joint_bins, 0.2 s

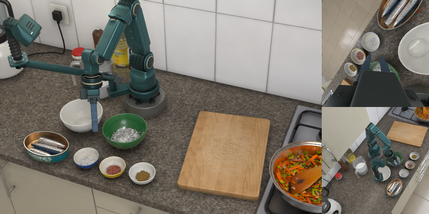R joints 52 5 120 12 39 40, 161 -224 1010, 28 -15 -95, -94 16 -30, 26. Camera 1450 -423 2128, -73 24 -64, 35 93 -5

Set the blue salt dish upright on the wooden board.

129 143 135 115 100 119 84
